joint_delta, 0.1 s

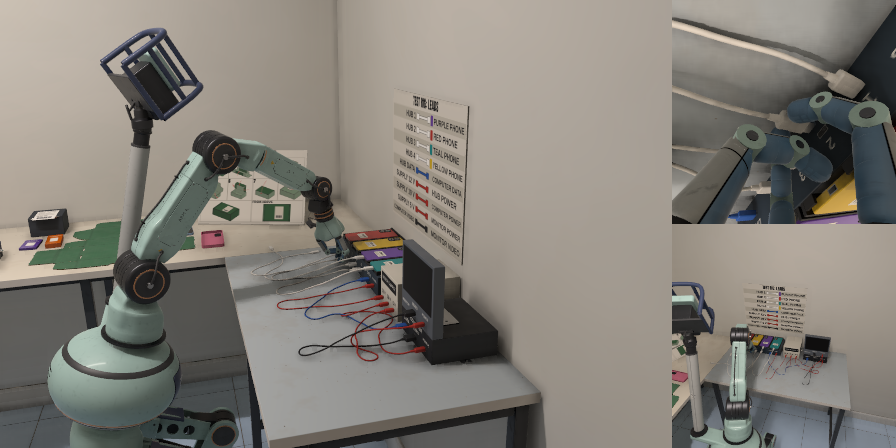R joints -21 19 91 -10 43 28, 548 195 23, 26 6 -96, 96 -3 26, 22, tips 0 28 103, 14 4 137, -14 4 136. Torso joints 74. Base. Camera 125 -1567 710, 22 93 -30, 97 -24 -2

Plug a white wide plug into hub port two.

R499506490496510507485t500500499i491499496m509499495 B500500500
